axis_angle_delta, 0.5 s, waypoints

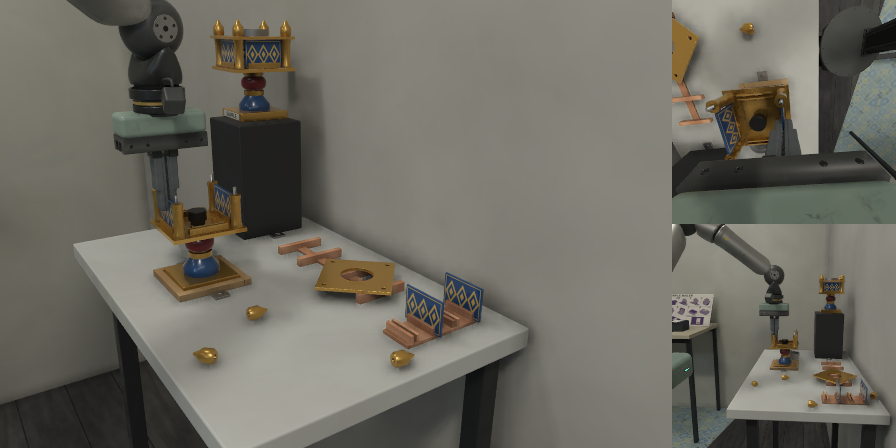R 481 174 129, 0 0 -100, -100 3 0, 2. Base. Camera 230 -583 357, 55 77 -32, 82 -57 1

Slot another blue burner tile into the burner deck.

position: 0.0 0.0 -0.1; gripper: 1.6
base: 0.0 0.0 0.0
